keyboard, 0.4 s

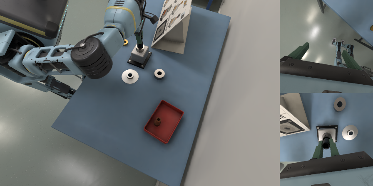R 13 617 592, 14 99 -3, -23 0 -97, 21. L -190 534 1013, 0 100 0, -3 0 -100, 110. Base. Camera 1616, 2 90 44, 100 -2 0

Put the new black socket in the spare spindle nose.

R> f10 x8
